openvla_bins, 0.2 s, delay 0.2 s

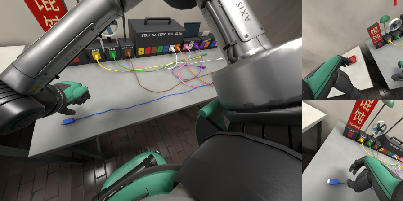R -258 20 337, -24 54 81, -7 -84 54, 23, tips 15 28 124, 24 66 125, 6 66 125, -10 40 66, -21 39 60. L -387 -91 -56, -12 56 82, 55 72 -41, 96, tips 15 12 123, 21 -106 124, 4 -106 125, -13 -107 122, -28 -104 102. Base. Head -34 46. Camera 389, 12 -56 -82

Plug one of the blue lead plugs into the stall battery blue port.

127 130 128 128 127 125 62 128 128 128 128 128 128 128 128 128 128 128 128 128 128 128 128 128 128 128 128 128 255 128 128 128 128 128 128 128 128 128 128 128 128 128 128 128 128 128 128 128 128
